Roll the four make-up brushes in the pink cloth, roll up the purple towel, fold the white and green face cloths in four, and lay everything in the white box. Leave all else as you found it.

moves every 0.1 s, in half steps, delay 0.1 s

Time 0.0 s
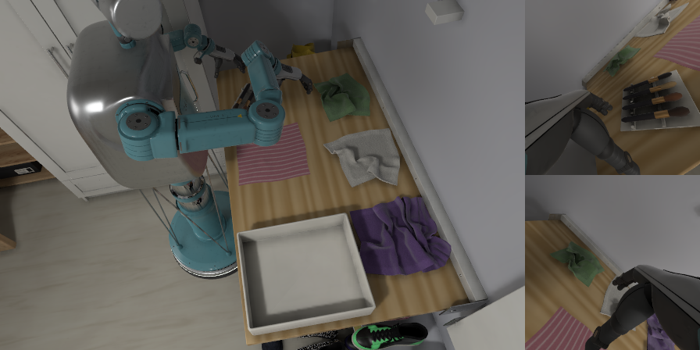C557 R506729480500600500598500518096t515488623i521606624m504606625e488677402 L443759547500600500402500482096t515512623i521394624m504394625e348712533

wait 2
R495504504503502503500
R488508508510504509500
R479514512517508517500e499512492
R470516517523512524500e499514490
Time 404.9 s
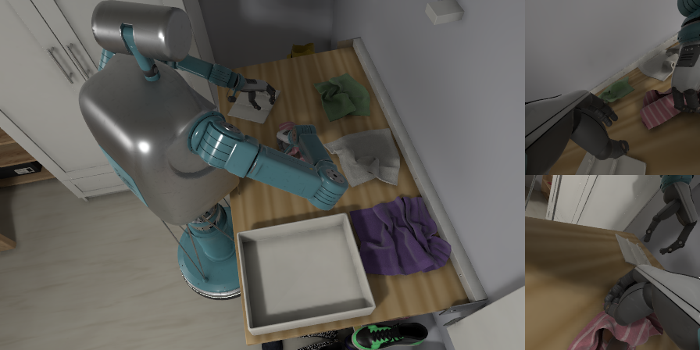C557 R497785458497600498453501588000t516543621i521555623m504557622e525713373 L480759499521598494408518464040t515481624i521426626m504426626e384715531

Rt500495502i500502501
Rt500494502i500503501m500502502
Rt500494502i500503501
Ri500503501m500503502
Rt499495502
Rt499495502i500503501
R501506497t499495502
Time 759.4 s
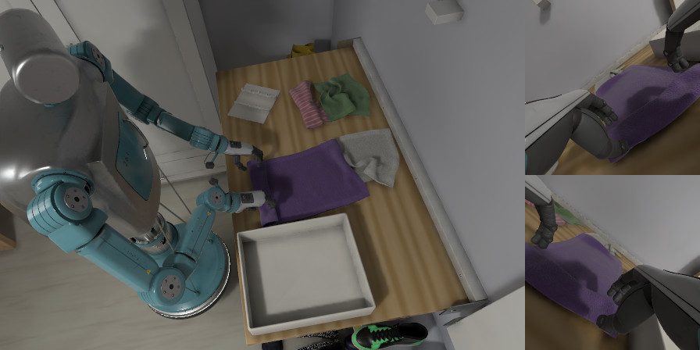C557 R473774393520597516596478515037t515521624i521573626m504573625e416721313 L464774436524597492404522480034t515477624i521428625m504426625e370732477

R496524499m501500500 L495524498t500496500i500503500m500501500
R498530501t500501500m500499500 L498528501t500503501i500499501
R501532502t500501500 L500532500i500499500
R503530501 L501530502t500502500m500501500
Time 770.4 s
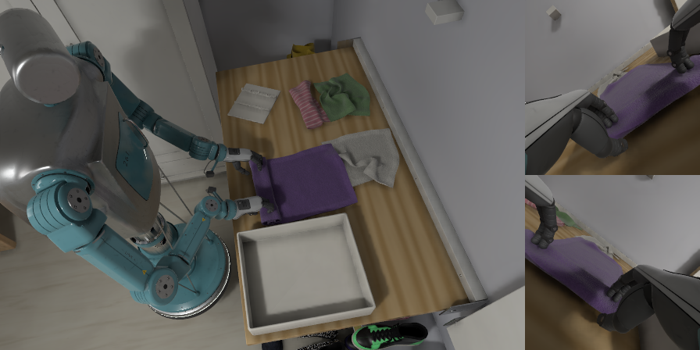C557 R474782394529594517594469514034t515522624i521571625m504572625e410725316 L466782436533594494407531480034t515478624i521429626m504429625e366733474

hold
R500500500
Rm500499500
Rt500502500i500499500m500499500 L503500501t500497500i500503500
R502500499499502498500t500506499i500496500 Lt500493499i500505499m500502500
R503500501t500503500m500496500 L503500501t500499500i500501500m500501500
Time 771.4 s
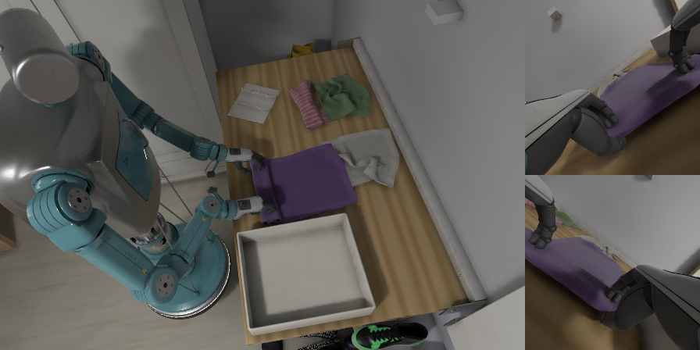C557 R475781394530594517594467513027t515526625i521567625m504569625e410725316 L467781437534594495408533480026t515473624i521433625m504431625e367733473

R505498502499500498500t500511497i500493498m500496499 L504500501499498498500t500498500i500502500m500504500
Rt501513497i500492498m500495499 Lt500498500m500501500
Lt501493499i500505499m500503500
Ri500496500m500497500 Lt501488497i500508498m500504499
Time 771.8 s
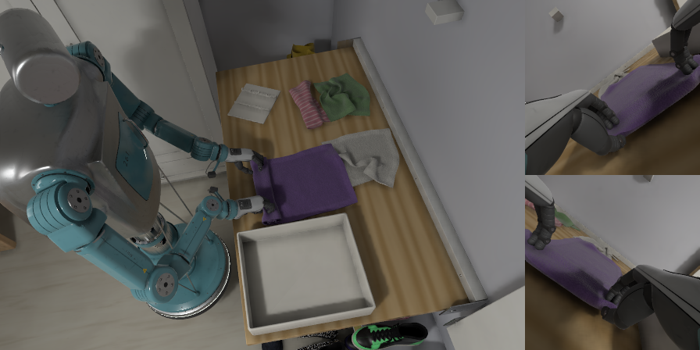C557 R475781394531593517593466513009t516538622i521559623m504564624e410725317 L468781437535593495408533479018t516468624i521437625m504434625e367733473

Rt500503499i500497500m500497500
Li500505499m500504499
Rt499500500i500499500 Lt500498500i500502500
Rt499498501i500500501 Lt500501500i500501500m500501500
Lm500501500
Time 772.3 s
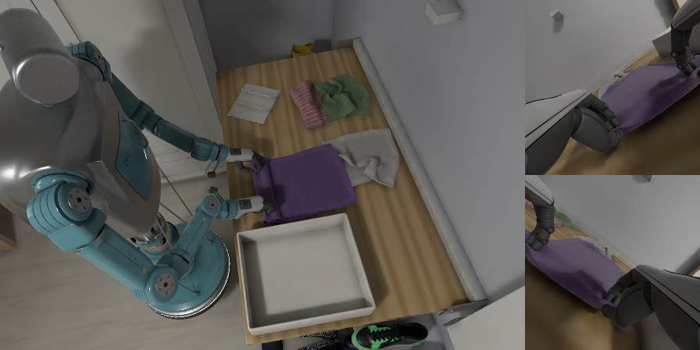C557 R475781394531593517593466513007t516538622i521558624m504562624e410725317 L468781437535593495408533479008t516463622i521442624m504437625e367733473

Rt500503500i500497499m500498500 Lt500495499i500504499m500503500
Rt501507498i500495498m500497499 Lt500493498m500503499
Li500504499m500503499
Ri500495499m500497500 Lt500494498i500505499m500503499
Rm500498500
hold
Rt500507498i499495498m500498499 Lt500493498
Li499505498m500502499
hold
Lm500503499
R493502498i500494498m500498500 L494500500
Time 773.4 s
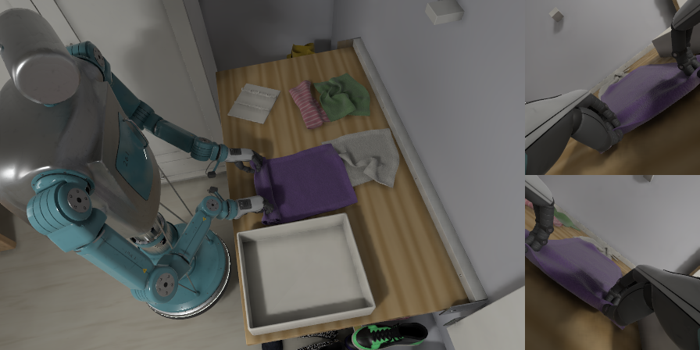C557 R475781394531593517593466513003t516540622i521557624m504559624e410725317 L468781437535593495408533479005t516461622i521442624m504440624e367733473

R483500495e497498491 L482500498501502502500m500502500
R470500494501498502500e495498485 L469500496i500506498
R461500493499498504500 L461500493499504504500
R460500495498496507500m500498499 L459500491500504506500
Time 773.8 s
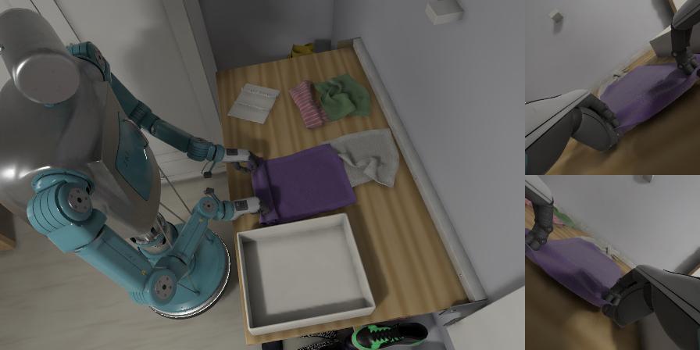C557 R470781393530594517594468513003t516540622i521557624m504559624e409725314 L462781436533594494407532481004t516461622i521443624m504441624e363733474

R466498495498496507500 L464498494498504507500t500493498
R475498494499498509500 L471498496499502509500
R480498497498498511500 L480498497500502511500m500502499
R487498498498498511500 L487496498498502511500
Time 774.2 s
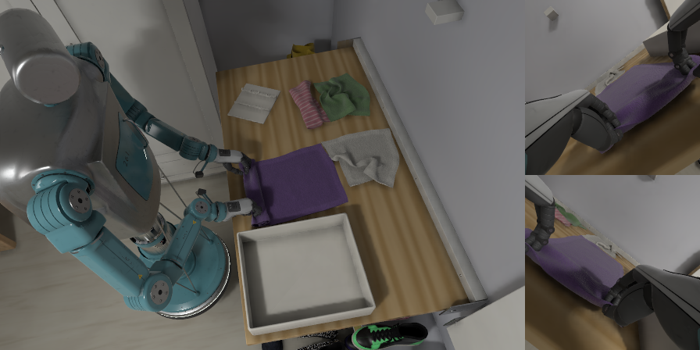C557 R463781392522596516595475516003t516540622i521557624m504558624e407725311 L455781435527596493405525483003t516460622i521443624m504441624e359733476

R496496499498498511500 L494494500498502513500i500506498
R504490501497500516500 L504488501497502516500
R513480502496500518500 L513480502496500518500
R521474505497500520500 L521476505497500520500
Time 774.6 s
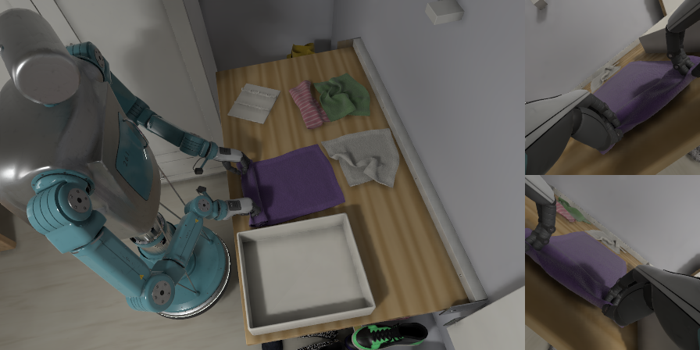C557 R464779392513598515597484517003t516539622i521557624m504558624e411723311 L455778435517598491403515483003t516460623i521443624m504442624e364732478

R525472506497500520500 L525474506497500520500m500501500
R527474505497500522500 L527476505497500522500
R529478504495500523500 L529478504497500522500
R530482506495500523500e545478518 L529480504495500523500e558486501
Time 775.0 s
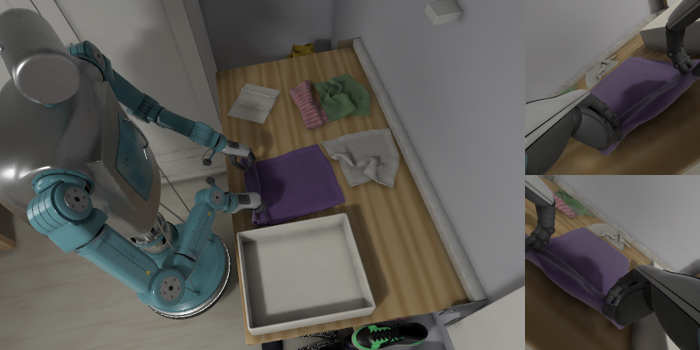C557 R469774393498599512599500517003t516539623i521556624m504558624e419720314 L460774436502599489401500483003t516461623i521443624m504442624e374730478

R532484506497500520500 L532484506495500521500m500501500
R532488506497500520500 L532490508497500520500t500492498
R532494506497500520500 L532496508497500520500
R534500507499500520500t501508498 L534498505496500518500i499506498
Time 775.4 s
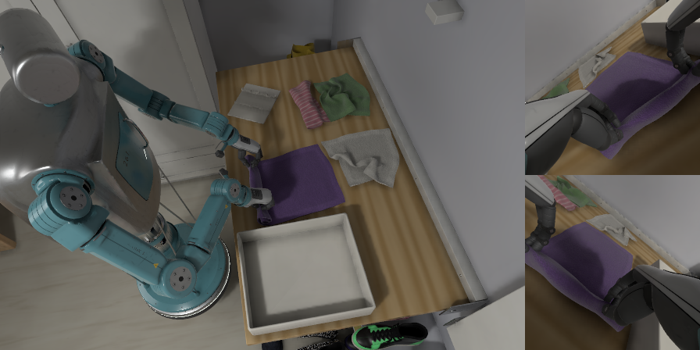C557 R474771394483598509597515517003t516539623i521556624m504558624e427716319 L466771437487598485403484483002t516461623i521443624m504443624e386727477

R534504507498500518500 L534502507498500518500i499507498m500502499
R536504504497500516500 L534506507498500518500t501492497
R534506505497500516500i499494498m500498500 L532506508497498516500t501491497
R530508506497500514500t501509497 L530508506498498513500i500507498m500502500
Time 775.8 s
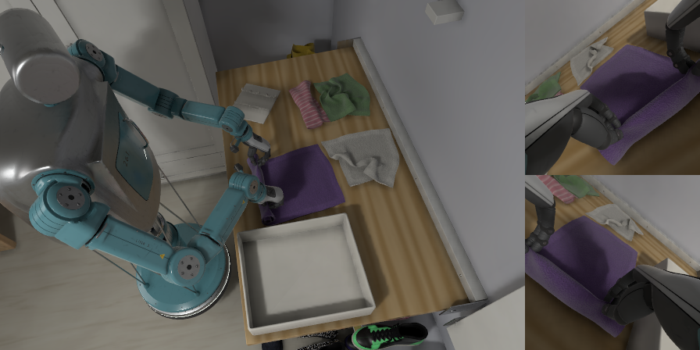C557 R482772395469595507594529516003t516539623i521556624m504558624e432713326 L473772438473595483406470483002t516461623i521444624m504443624e396723474

R527512505498500511500m500497499 L527512505500500511500
R525516504499500509500t501509497i500493498 L527516503499500509500
R525520504499500509500 L525520504498500507500i499507498
R523520505 L520520503498500507500t501490496m500502499
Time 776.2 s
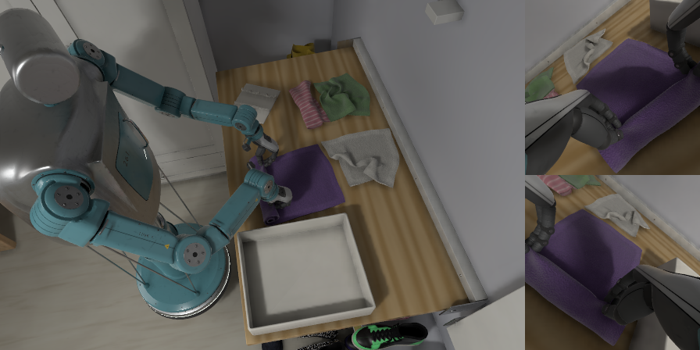C557 R486775396463593506592536516003t516539623i521556625m504557624e436711333 L478775439467593482408464483002t516461624i521444625m504444624e403720471

R516518503499500503500 L517518505t501489496
R509512501499500503500 L510512503i500508497
L503506501500500500500
R500502500
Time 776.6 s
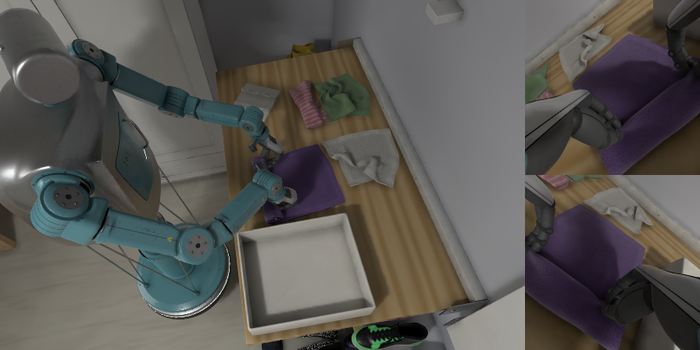C557 R489778397461592505591538516003t516539623i521556625m504557624e437710336 L480778440465592482409463484002t516462624i522445625m504444624e406718469

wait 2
R500500500
Li499507498
R503500501501500496500 L503502501501500497500
R505500502502500493500m500498500 L506502500500500494500t501490497m500501500
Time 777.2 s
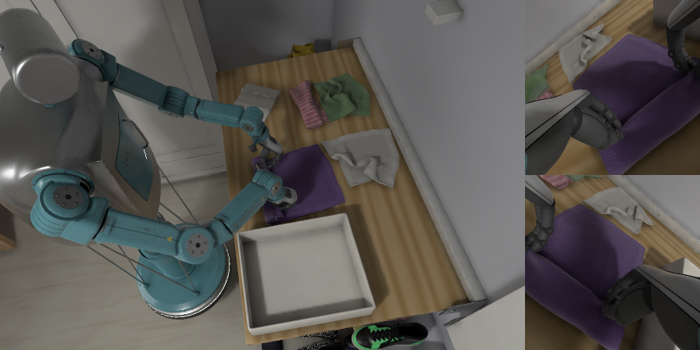C557 R489778397463593506592536516003t516539623i521556625m504557624e437710336 L480778440467593482408464484002t516462624i521445625m504444624e406718469

R508502504504498488500t500506498i500496499m500499500 L509502501500500489500t500493498i499504498m501500500
R512500504505498483500t500499500i500501500m500502501 L509502501503502484500t500500499i500499500m500497501
R510500503503500484500t499492501i500507501m500506501 L509502501504502482500t500507500i500493500m500493501
R509500501503500484500t499494501i500505501m500504501 L509500501502500482500t500505501i500496500m500496501
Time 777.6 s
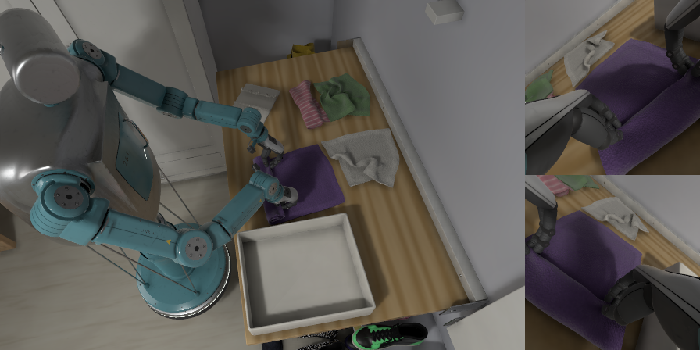C557 R491778397471596508595527517007t515537624i521558625m504559625e435711334 L482778440475596484405473484006t515463623i521442625m504441625e403720470

R507498502504498482500t500489501i500510501m500508501 L509496501502500482500t500511501i500491500m500493500
R506492500503498480500t500497500i500503500m500502500e492506477 L506492500502500482500t500504500i500496500m500497500
R504486501502500482500t500493500i500506500m500506500e494502479 L504486501504500482500t500508500i500492500m500493500
R503480501502500482500t500499500i500501500m500501500 L503480501504500482500t500502500i500498500m500498500
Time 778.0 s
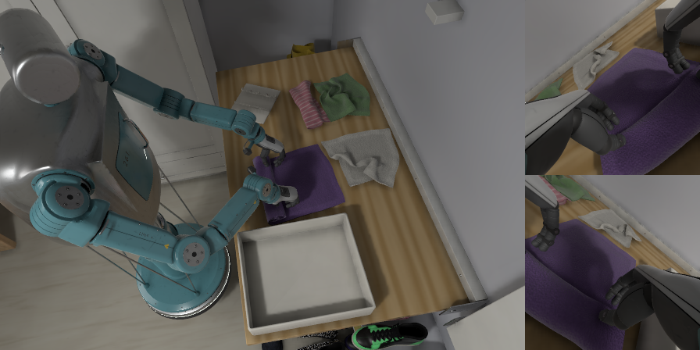C557 R493777398484598510597514519021t515529624i521565626m504565625e434713330 L484777440488598486402485483021t515471624i521435625m504435625e399722472

R498478501502500482500t500494500i500506500m500506500 L500478500502500482500t500507500i500494500m500493500
R493478498503502484500t500499500i500501500m500501500 L493480498503500484500t500502500i500498500m500498500
R484480497503502486500t500494500i500506500m500506500 L484478497503498484500t500507500i500493500m500493500
R476480494503502486500t500499500i500501500m500501500 L475478494501498485500t500502500i500498500m500498500
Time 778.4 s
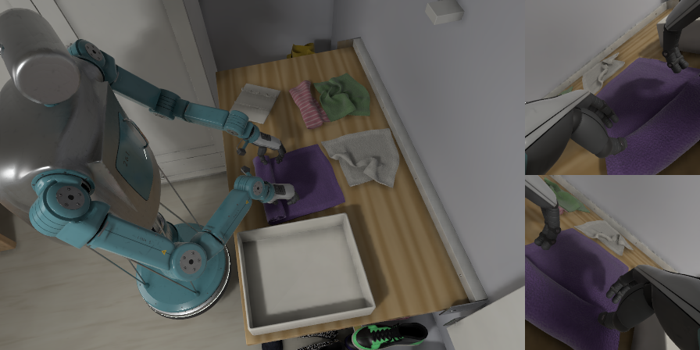C557 R492772398496599512598502518029t515525624i521569626m504569625e431714325 L484772440500599488402498483031t515476624i521430625m504430625e393725474

R468478492503502486500t500494500i500506500m500506500 L466478493502498487500t500505500i500495500m500495500
R462478490502502487500 L461480493502498489500
R465482491501502491500 L465484491503498490500e467510514
R472488493502502493500 L472488493502500493500e477506513
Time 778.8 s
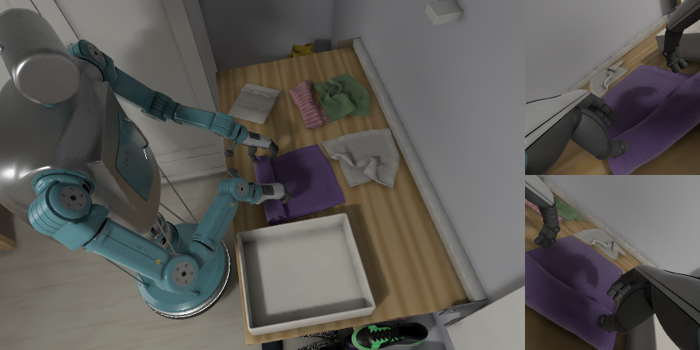C557 R484767396506599514598492516041t515519624i521575626m504575625e426717319 L476768438510599490402508481041t515481624i521425625m504425625e385728476

R484494497 L486492497
hold
L500500500
hold
hold
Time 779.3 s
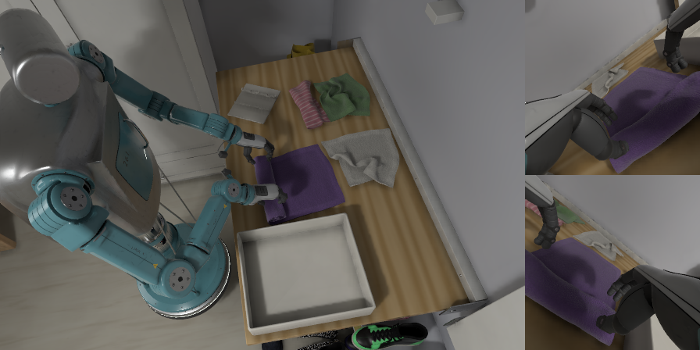C557 R483767395507599514598491516041t515519624i521575626m504575625e424717318 L475767438511599489402508482041t515481624i521425625m504425625e383728477

R493504498501500496500 L492504501501498496500
R486508497500500489500t500501500i500499500m500499500 L483508500502498489500t500499500
R477514495502500482500 L472514499504498482500i500501500m500501500
R473518497503502480500 L470516498503498478500i500502500
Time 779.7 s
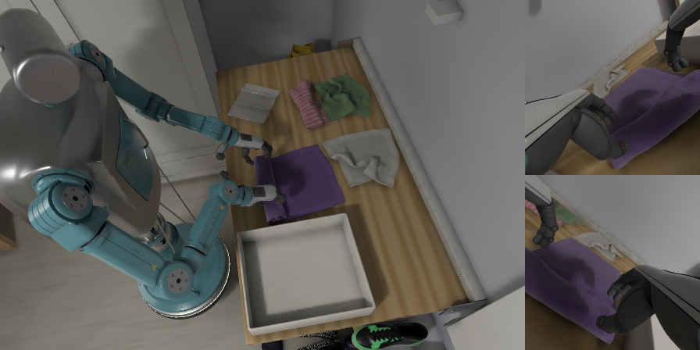C557 R481768395514598515597484516040t515520624i521574626m504574625e421719316 L472768438518598491403516481041t515481624i521425625m504425625e378730477

R480522497503502480500e470516494 L477522500503496480500t500496500
R487524498502502482500t500501500i500499500m500499500 L487524500504498482500t500499500m500501500
R496528499503502484500 L496528499503498484500t500497500i500502500
R496532501502502487500i500498500 L497530499502498487500t500501500i500501500m500501500
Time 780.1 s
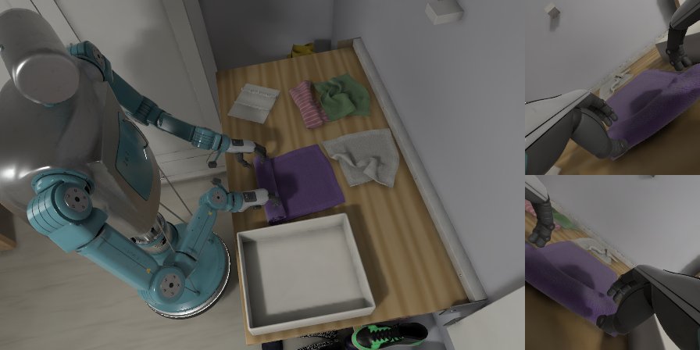C557 R478774395528595517594470514038t515520624i521573626m504573625e415723316 L469774438532595494407530479036t515478624i521427625m504426625e369732476

R498534501502502489500i500499500 L497532499502498489500
R498534501503500490500 L498534501502500489500
R499528498502500493500 L500530500501500491500
R500522500501500496500 L500522500
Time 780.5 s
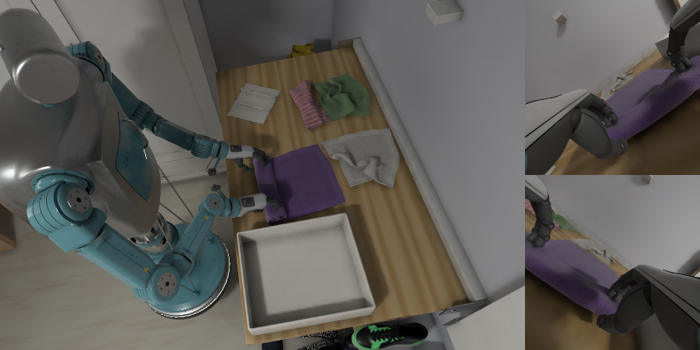C557 R478780395534592518592464513037t515520624i521572626m504573625e411725317 L469780438538592495409537479037t515479624i521428625m504427625e366733472

R502512499 L502512499
hold
hold
R500500500m500499500 L500500500
hold
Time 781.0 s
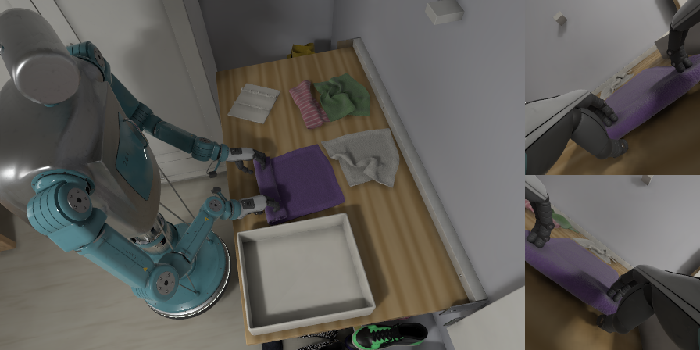C557 R479781395534592518592463513037t515521624i521572626m504573626e410726318 L469781438539592495409537479037t515479624i521428625m504427625e366733471

Rt500502500i500497500 Lt500499500i500501500
R503500501t501507499i500494499m500498499 L503500501t500495500i500503500m500501500
R503500501499502498500t500501500i500498500m500499500 L503500501501500497500t500496500m500504500
R504500501t500504499i500497499m500497499 L504498501m500501500
R504500501501502497500t499500500i500498500m500498500 L504498501m500501500
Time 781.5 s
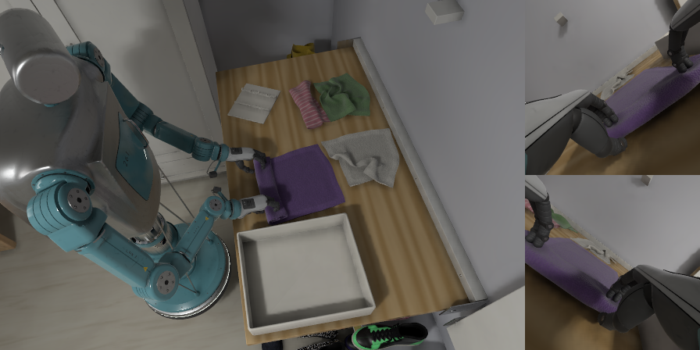C557 R479781395535592517592463512031t515524624i521569625m504572625e410726319 L470781438540592496410538479031t515475624i521430625m504429625e366733471

R505498502t500503500m500495500 L506498500499498498500t500501500
R505498502i500497500 L506498500t500497500i500502500m500501500
R504498501499500498500t500503500m500496500 Lt500499500
Rt500503500i500497500m500499500 Lt500496500i500504500m500504500
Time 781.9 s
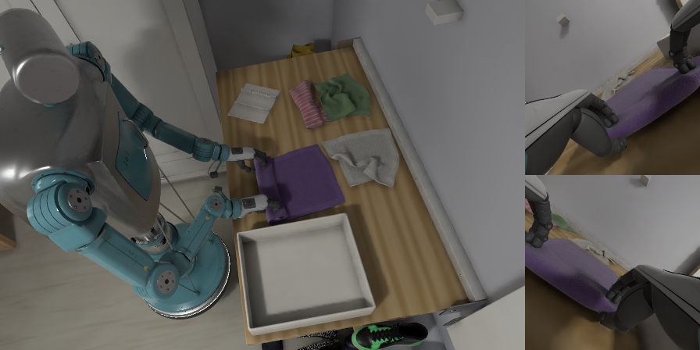C557 R480781395537591518591461512025t515527624i521566625m504567625e410726319 L471781438540591496410539478028t515474624i521432625m504430625e366734470

Rt501508498i500494499m500498499
Rt501512497i500492498m500496499 Lt500501500i500499500m500501500
Rt501511497i500492498 Lt500496499i500503499m500501500
Rt500507498i500495498 Lt501491498i500506499m500502500
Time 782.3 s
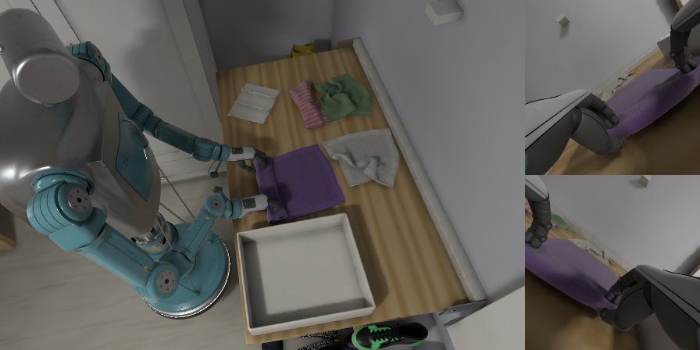C557 R480781395537591517591461512014t516534622i521561625m504565625e410726319 L471780438541591496410539478023t515472624i521435625m504432625e366734470

Rt500503499i499496499 Lt501487497i500509498m500504499
Rt500501500i499497499
Rt500500501i500498500m500499500 Lm500503499
hold
Rt500506499i500495499m500497500 Lt501494499i499505499m500502500
Rt500510497i499493498m500496499 Lm500502500
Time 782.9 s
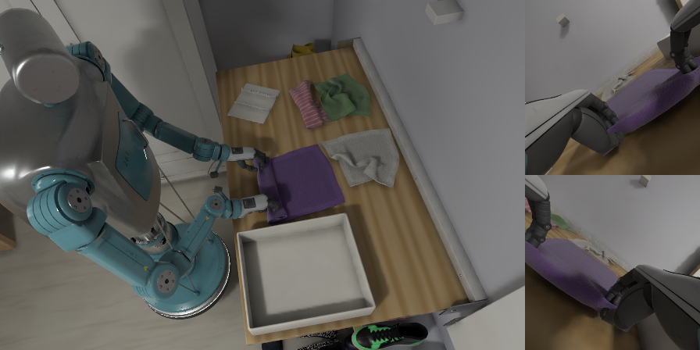C557 R480781395537591517591461512013t516534623i521560625m504564625e410726319 L471780438541591496410539478011t515464623i521440624m504436624e366734470

Rt500510497i499493498m500495499 Lt501493498m500503500
Rt501509497i500493498 Lt501492498i500506499
hold
Lm500503499
Ri499492498 Lt502492497i500506498m500504499
Rt500509498 Li500507498
Lt502491497
Rm501496498
R494500500t501510497i500492497m501495498 L493500498i499506498
R482500498i500491497 L482500496500502500500
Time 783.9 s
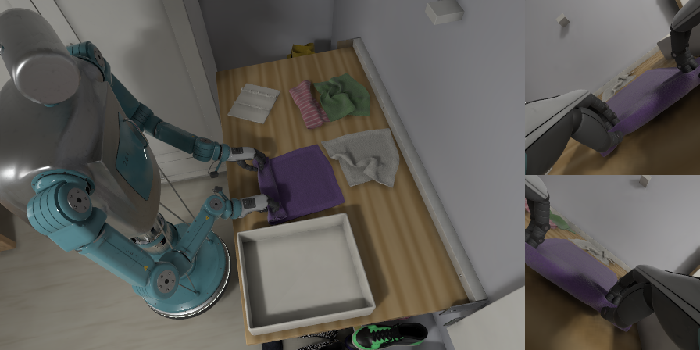C557 R480781395537591517591461512012t515535623i520560625m504563625e410726319 L471780438541591496410539478008t515463623i522442625m504439624e366734470

R468502494501498502500e489500483 L468502494501504502500
R457502492499498504500e487498477 L457502492501504504500
R454500491498496507500 L455500493500504506500
R457500494499496509500 L457500492499502509500e477496519
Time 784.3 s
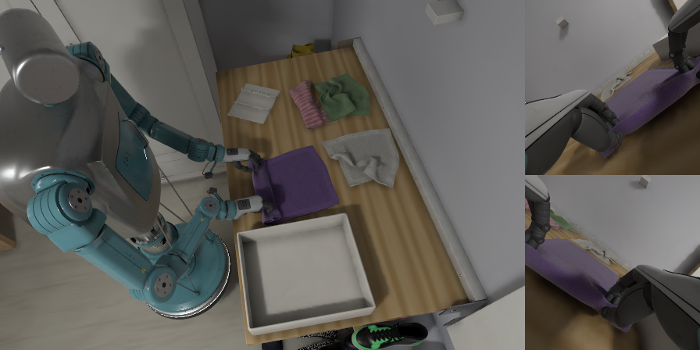C557 R472780394534592518592463513011t516535623i521560625m505562625e408726315 L462780437538592495409537481008t515463623i521442624m504439624e360734473

R464500494499498509500 L464500494500502511500
R471500496498498511500 L471502496500502511500
R478500497497498514500 L477500495498502511500
R485500499498498513500 L482500498498502513500
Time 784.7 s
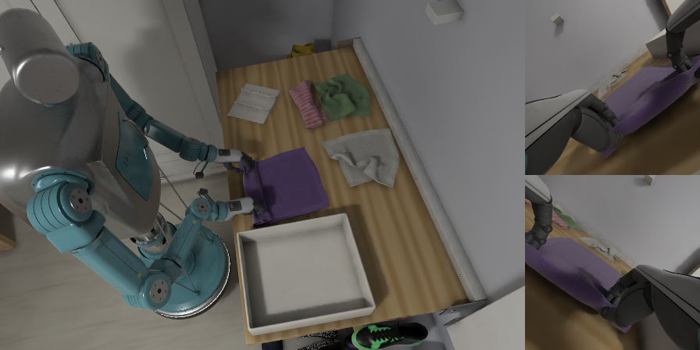C557 R465780393526595517594471515011t516535624i521559625m505562625e406725312 L456780435532595494406530482008t515463623i521442624m504439624e357733475

R491500499498498513500 L489500498497502516500
R496500499497498514500 L497498499497502516500
R503492501497498516500 L504492501497502516500
R512480504496500518500 L512482504498502518500
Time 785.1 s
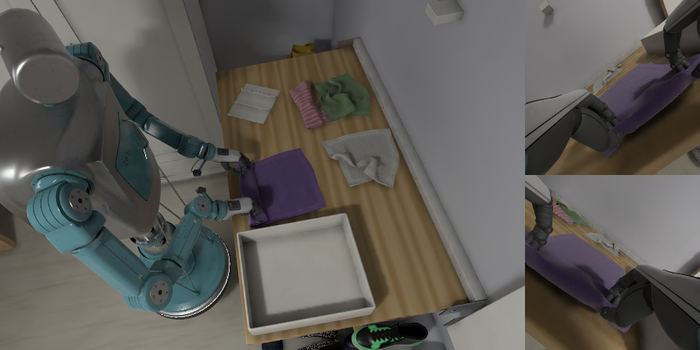C557 R464780393518597516596479517011t516534624i521559625m505561624e409724312 L454780435522597492404521483008t515463623i521442624m504439624e360732478

R521472505497500520500 L519472506497500520500
R524470506497500522500 L524470506497500522500
R525474506497500522500 L525474506495500523500
R528476507495500523500 L527476505495500523500
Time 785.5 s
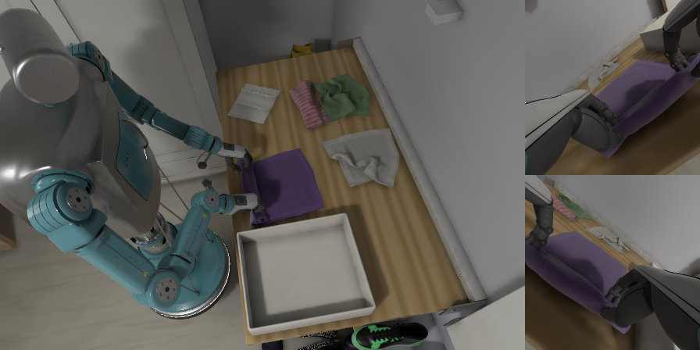C557 R467775393504599513598494517010t516534624i521559625m505561624e416721314 L457775436508599490402506483007t515463623i521442624m504440624e370731479

R531480508495500523500t501511497 L530480506497500520500
R532484508497500520500e543478521 L532484508497500520500
R532488508497500520500 L532490508497500520500
R532494508497500520500m500497499 L534494507497500520500
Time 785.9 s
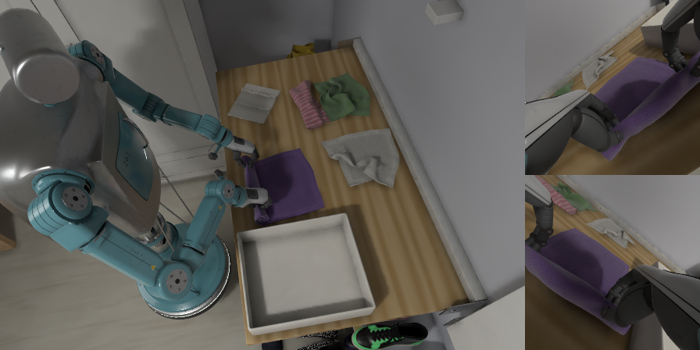C557 R473771395487599510598512517010t516534624i521558625m505560624e425717319 L464771438491599487402489483007t515463623i521442624m504440624e381729478

R534500507498500518500 L534500507496500518500
R534502507498500518500 L535502509498500518500
R534504507497500516500t501512496 L535504509498500518500i500506498
R533506509497500516500 L532504508497498516500
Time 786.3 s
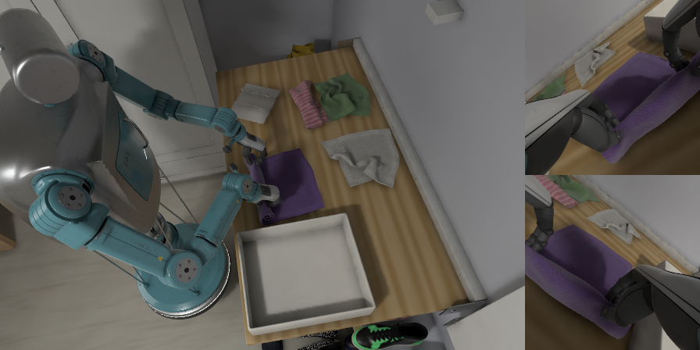C557 R480771397474596508595525517010t515534624i521558625m505560624e431714325 L470771439478596484405475483007t515463623i521442624m504440624e392725475

R531508508498500513500i500492498m500497500 L530508506498498513500
R530510506498500511500 L528512507498500511500
R527516505497500510500 L528516507497500510500
R525522506499500509500i499492497m500496499 L526520508499500509500
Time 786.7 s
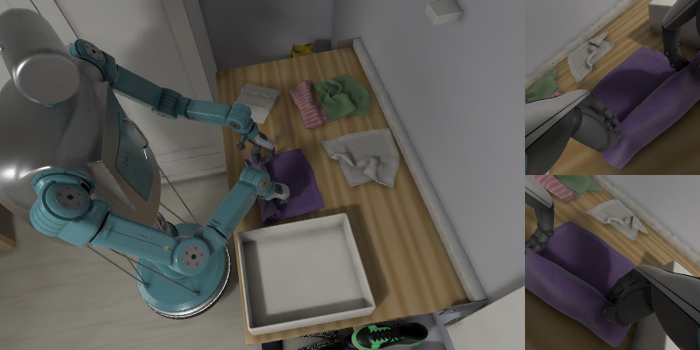C557 R485773398466594507593533516009t515534624i521558625m505559625e435711333 L475773440470594483407467483007t515463623i521442624m504440624e400721472

R521522505500500506500t501513496 L521522505500500506500
R516518503499500504500 L516518503499500504500
R509512501i500492497 L509512501
hold
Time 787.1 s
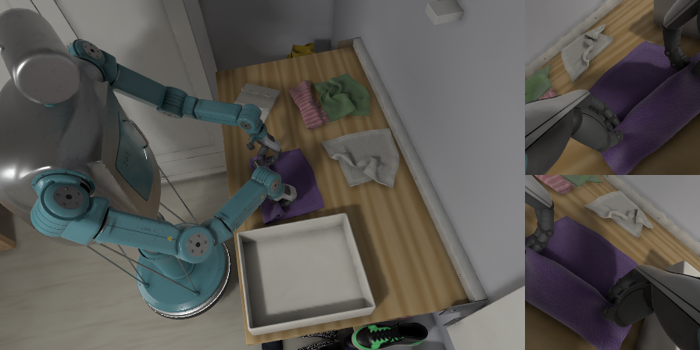C557 R489777399461592506591537516009t515534624i521557625m505558625e437710338 L479777441466592482409463484007t515463623i521442624m504440624e405719470

R500502500 L501502502
hold
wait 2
R502500499501500497500 L502502499501500497500
R504500501500500494500 L504502501502500493500
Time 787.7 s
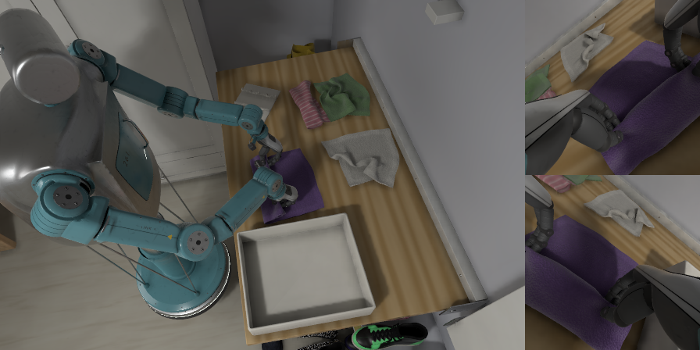C557 R489777399462592506592537516009t516534624i522557625m505558625e437710338 L480777441466592482408464483007t515463623i521442624m504440624e404719470

R507502502500500489500t500510497i499494498m500498499 L507502502500502489500
R507502502503498486500t500503499i499500500m500502500 L510502503502502487500
R507500502503498486500t500498500i500504500m500504500 L509502501501500485500t501495499i499503499m500501500
R504500501503500484500t500497500i500504500 L506500500503500484500t500502501i500498501m500498501
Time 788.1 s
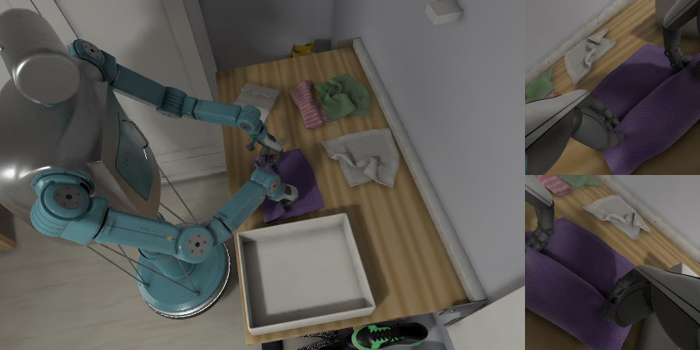C557 R491778399469595507594529517011t515534624i521559626m505560625e435711336 L481778442473595483406471484007t515463623i521442624m504440624e402720471

R504500501503500484500t500493500i500507499m499506500 L506498500503500484500t500509501i500493501m500494501
R504498501503498484500t500496500i500505500m500503500 L505498502503500484500t500507501i500495501m500497501
R505490502503500484500t500491500i500508500m500507501 L505492502503500484500t500512500i500490500m500493500
R504486501502500482500t500497500i500503500m500503500 L504484501502500482500t500504500i500497500m500499500
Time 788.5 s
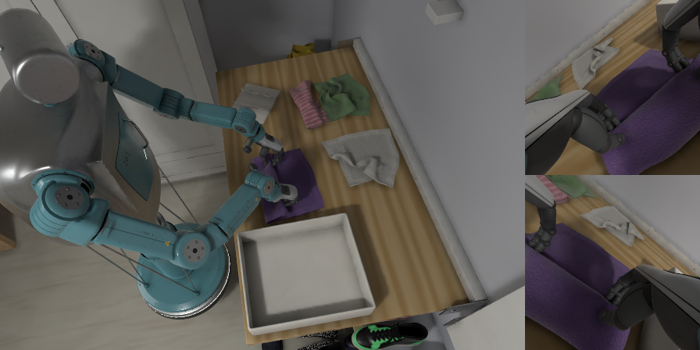C557 R492777399480598509597518518023t515528624i521566625m504565625e433713333 L483777442484598485403482483019t515470624i521436626m504436625e398723472

R503482501502500482500t500495500i500505500m500506500 L502482499502500482500t500507500i500493500m500494500
R500480500503500484500t500499500i500502500m500502500e494502479 L499480498503500484500t500501500i500498500m500498500e482506515
R495480498503502486500t500496500i500504500m500505500 L495480498503500486500t500505500i500494500m500493500
R490480495502502487500i500502500m500502500 L490480495502500487500t500502500i500498500m500497500
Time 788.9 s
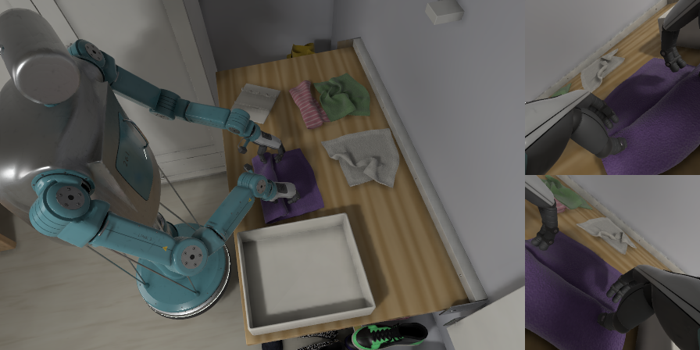C557 R493773400493599511598505518034t515523624i521571625m504571625e432714329 L484773442497599488402495483031t515476624i521430625m504430625e394724475

R480482492502502489500t500496500i500503500m500504500 L482480492502498487500t500505500i500496500m500495500
R475480490502500489500 L475480490502498489500t500503500i500498500m500498500
R470480487502500489500t500498500i500502500 L468480488502498489500t500503500i500497500m500497500
R466480487503502490500 L466480487501498491500
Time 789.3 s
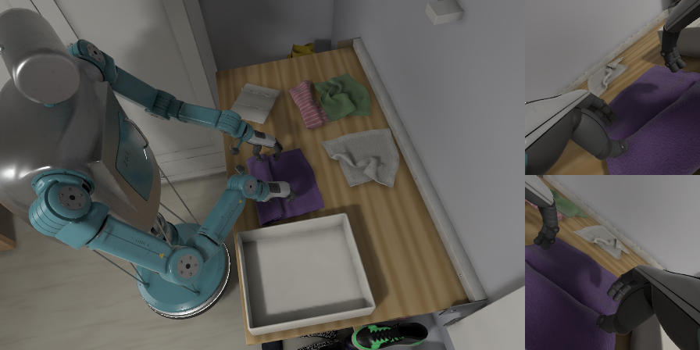C557 R489769398501599513598497517040t515519624i521574625m504575625e428716322 L480769440505599489402503482039t515480624i521426626m504426625e387727476

R468482488502502493500 L468482488502500493500m500499500
R475488490501500496500 L477486489501500496500
R488494496499500498500 L487494494
R497498497
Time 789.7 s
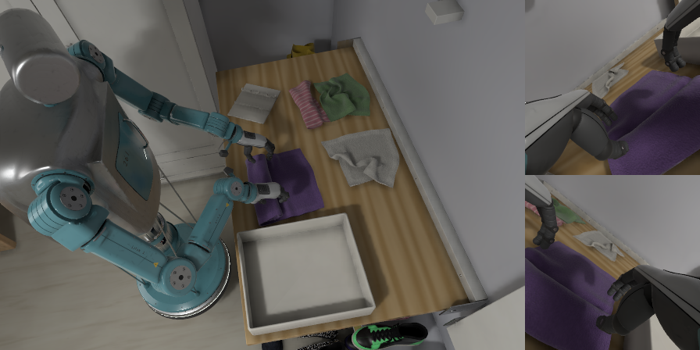C557 R483766395506599514598492517041t515519624i521575625m504575625e424718318 L474766438510599490402508481041t515481624i521425626m504425625e383729476

L500500500500500500500
R500500500
L500500500
R494500502501500497500t500498500i500502500m500502500 L494502500t500502500i500498500m500498500
R485502501 L484502502501500497500
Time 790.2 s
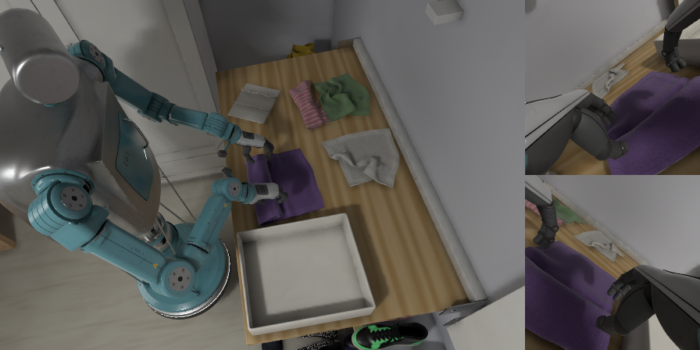C557 R483766396507599514598491516043t515518624i521576625m504576625e424718318 L473766438511599490402509481043t515482624i521424626m504424625e382729476

R472504499501500496500t500495500i500505500m500505500 L472504504502500493500t501505500i500496500m500495500
R461508499501500491500e478510487 L462508507501500491500
R458512502502500489500t500495500i500504500m500504500 L460512508501498491500t500505500i500496500m500496500
R465516502503502490500i500503500m500503500 L463514505501498491500i500497500
